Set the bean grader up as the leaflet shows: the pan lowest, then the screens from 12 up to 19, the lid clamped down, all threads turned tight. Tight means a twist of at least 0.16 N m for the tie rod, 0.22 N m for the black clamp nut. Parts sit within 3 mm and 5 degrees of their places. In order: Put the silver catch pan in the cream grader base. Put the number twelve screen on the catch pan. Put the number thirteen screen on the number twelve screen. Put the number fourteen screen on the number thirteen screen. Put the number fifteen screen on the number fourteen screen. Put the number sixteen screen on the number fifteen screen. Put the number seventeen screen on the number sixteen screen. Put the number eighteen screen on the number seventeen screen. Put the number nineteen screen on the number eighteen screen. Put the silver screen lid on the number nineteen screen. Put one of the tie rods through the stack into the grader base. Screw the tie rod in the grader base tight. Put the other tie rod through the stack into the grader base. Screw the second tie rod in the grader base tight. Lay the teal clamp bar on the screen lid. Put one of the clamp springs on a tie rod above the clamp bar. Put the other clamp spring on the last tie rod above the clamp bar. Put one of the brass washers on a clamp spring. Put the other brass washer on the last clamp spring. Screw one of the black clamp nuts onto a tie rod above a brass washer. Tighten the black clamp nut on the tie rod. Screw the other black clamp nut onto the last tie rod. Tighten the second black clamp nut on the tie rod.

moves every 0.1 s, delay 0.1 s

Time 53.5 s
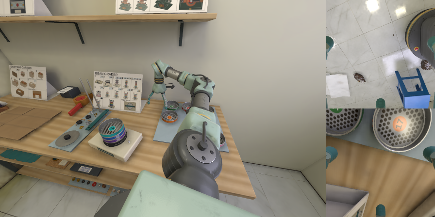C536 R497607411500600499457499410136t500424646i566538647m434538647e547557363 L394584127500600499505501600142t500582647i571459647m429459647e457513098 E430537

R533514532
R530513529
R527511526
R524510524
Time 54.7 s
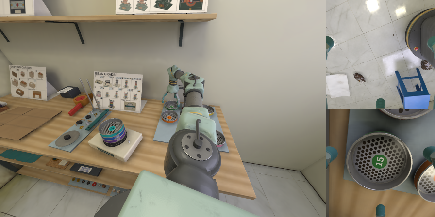C536 R520620434500600500457500410136t500424646i566538647m434538647e538556366 L394584127500600499505501600142t500582647i571459647m429459647e457513097 E430537

hold
hold
hold
hold
R501507498
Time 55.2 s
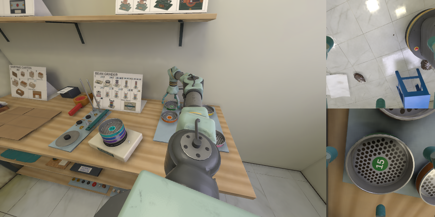C536 R520622434500600500457500410136t500424646i566538647m434538647e537556366 L394584127500600499505501600142t500582647i571459647m429459647e457513097 E430537

R501516499
R501520499
R500516499
R500509499500501500500
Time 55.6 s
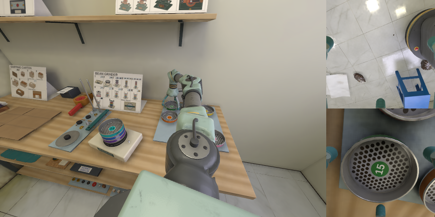C536 R520628434500600500457500410136t500424646i566538647m434538647e536558366 L394584127500600499505501600142t500582647i571459647m429459647e457513097 E430537

R501503499
hold
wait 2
Rt500509500i493496500m506496500
Rt500513500i490494500m510494500
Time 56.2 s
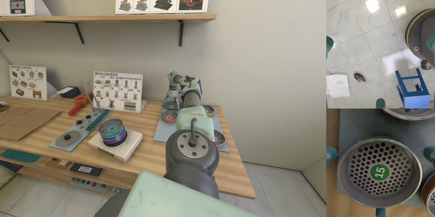C536 R520629434500600500456500410136t500424646i566538647m434538647e535558367 L394584127500600499505501600142t500582647i571459647m429459647e457513097 E430537

Ri490495500
Rt500507500i496498500m508495499
Rt500494500m501500500
Rt500499501i492495501m507496501
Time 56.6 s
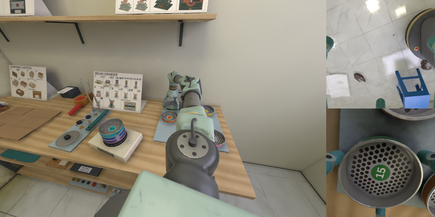C536 R520629434500600500456500410116t500435646i558533647m443533646e535558367 L394584127500600499505501600142t500582647i571459647m429459647e457513097 E430537

Rt500506502i484491501m514492502
Rt500512502i480489501m519489501
Rt500512502m517491501
hold
R500497499
R500493499
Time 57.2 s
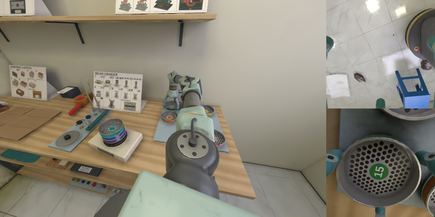C536 R520629434500600500456500410113t500432647i555531647m445531647e536558367 L394584127500600499505501600142t500582647i571459647m429459647e457513097 E430537

R500487499i483490500
R501480498
R500477497
R497478494
